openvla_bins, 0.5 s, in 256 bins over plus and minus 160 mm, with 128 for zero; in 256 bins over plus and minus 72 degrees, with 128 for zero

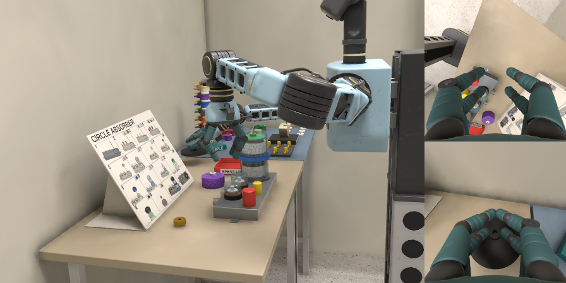R -84 8 1798, -82 53 20, 8 -23 97, 0, tips 19 -5 131, 19 8 131, -19 16 131, -19 -18 131. L 30 30 1107, 6 97 23, -98 10 -18, 33, tips 19 25 131, 19 -24 131, -19 -25 131, -19 25 131. Base. Camera 506, -5 -97 -23

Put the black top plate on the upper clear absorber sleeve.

163 81 57 126 98 120 0 128 128 128 128 129 128 128 128 128 128 128 128 128 128 128 128 128 128 76 128 128 128 128 128 128 128 128 128 128 128 128 128 128 128
